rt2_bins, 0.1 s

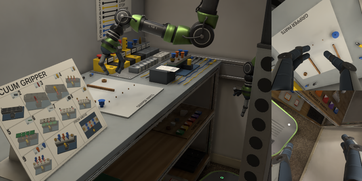R 147 -235 720, 44 -24 -87, 64 -60 49, 126, tips 0 -75 146, 12 74 147, -12 74 147. L 427 495 1017, -2 -6 -100, 29 96 -6, 36, tips 0 27 145, 12 -26 146, -12 -26 146. Base. Camera -614 1408 1440, 66 -67 -35, -71 -70 1

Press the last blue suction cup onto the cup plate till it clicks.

0 128 128 128 128 128 128 0 128 128 128 128 128 128 128 128 128 125 142 118 128 127 131 181 128 128 128 128 128 128 128 128 128 128 128 128
